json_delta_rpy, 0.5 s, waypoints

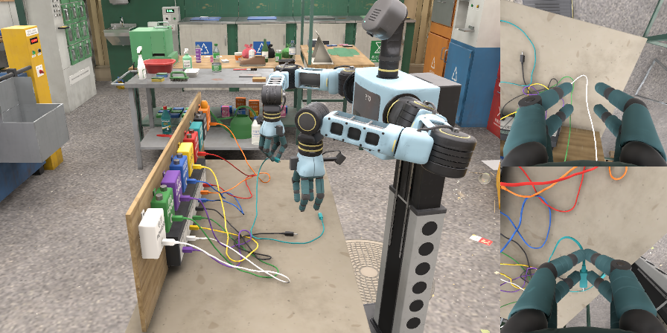R 387 -147 1047, -1 2 -100, -92 -40 0, 0, tips 19 -2 129, 19 6 132, -19 11 130, -19 -11 130. L 402 330 1115, 2 0 -100, 0 100 0, 30, tips 19 23 131, 19 -23 131, -19 -23 131, -19 24 131. Base. Camera 709 1304 1657, -15 -90 -40, -99 17 -1

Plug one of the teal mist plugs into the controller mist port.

{"right": {"position": {"x": 29.6, "y": -68.0, "z": -10.7}, "rotation": {"roll": -0.5, "pitch": 0.0, "yaw": -57.9}, "thumb": {"thumb_x": 0.1, "thumb_y": 34.0, "thumb_z": -29.1}, "index": {"index_x": 0.0, "index_y": -48.3, "index_z": -55.1}, "middle": {"middle_x": 0.0, "middle_y": -46.8, "middle_z": -47.6}, "ring": {"ring_x": 0.0, "ring_y": 47.4, "ring_z": -47.6}}, "left": {"position": {"x": -0.1, "y": -0.2, "z": 0.1}, "rotation": {"roll": 0.0, "pitch": -0.1, "yaw": 0.0}, "thumb": {"thumb_x": -0.1, "thumb_y": 0.8, "thumb_z": 0.0}, "index": {"index_x": 0.0, "index_y": 0.1, "index_z": 0.1}, "middle": {"middle_x": 0.0, "middle_y": 0.2, "middle_z": 0.0}, "ring": {"ring_x": 0.0, "ring_y": 0.1, "ring_z": 0.5}}, "base": {"forward": 0.1, "left": 0.1, "turn_left": 0.0}}
